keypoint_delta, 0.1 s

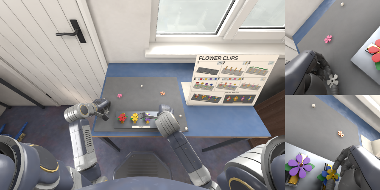R 100 594 248, 0 100 0, 23 0 97, 12, tips 18 28 106, 17 65 108, 6 45 66, -10 42 59, -21 41 53. L -216 622 296, 0 100 0, -29 0 -96, 13, tips 18 -26 106, 18 -65 107, 7 -43 71, -9 -40 63, -21 -39 57. Base. Head 0 56. Camera 628, 0 83 56, 100 0 0

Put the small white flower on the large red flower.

R500500500503500512497500488t500502499i500495498m500500500r501500501l500500500 L500501500504499513496499488t500497498i501505498m500500498r500500498l501500497 E500500
